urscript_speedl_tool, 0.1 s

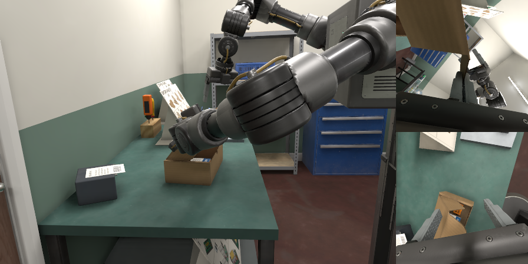R 68 152 1109, -21 96 21, 94 14 30, 87. L 17 179 884, 25 0 97, -44 -89 11, 2. Base. Camera 396, -1 24 97, 100 4 0

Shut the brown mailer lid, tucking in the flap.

speedl(in_tool([-0.063, -0.049, -0.052, -0.26, -0.23, 0.63]), a=5) # right
rq_move(53) # right
speedl(in_tool([-0.005, -0.048, 0.000, -0.03, -0.02, 0.73]), a=5) # left
rq_move(255) # left
set_base([0.000, 0.000, 0.00])
